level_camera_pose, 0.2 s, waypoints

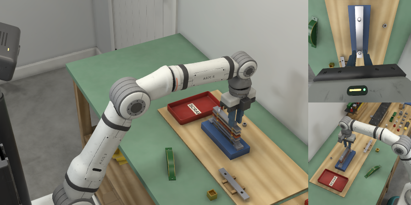R 263 1021 1204, 0 100 0, 85 0 53, 21. Base. Camera 1154, -1 62 79, 100 1 0
R566755551500600500585500553021 B500500500

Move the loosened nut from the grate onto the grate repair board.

R566755551500600500600500504021
